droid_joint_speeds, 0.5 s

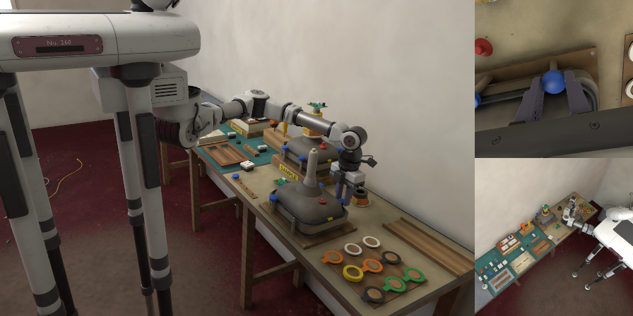R joints -29 89 97 95 91 83 113, 743 -173 862, -1 -1 -100, 0 -100 1, 28. Torso joints 660. Base. Camera -27 -864 1470, 42 80 -43, 89 -46 2

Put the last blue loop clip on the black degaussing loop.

[0.00, -0.01, 0.01, 0.00, 0.01, -0.01, 0.00, 0.60, 0.000, 0.000, 0.000, 0.000]
